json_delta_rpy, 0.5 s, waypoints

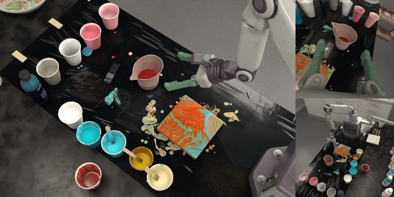R 452 -60 117, 81 22 -54, 26 -97 -1, 100. Camera 219 381 954, 26 -34 -90, -80 -61 0

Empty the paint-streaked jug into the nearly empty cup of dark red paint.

{"arm": {"position": {"x": 9.1, "y": 3.8, "z": -21.5}, "rotation": {"roll": -0.1, "pitch": 0.0, "yaw": 0.2}}}
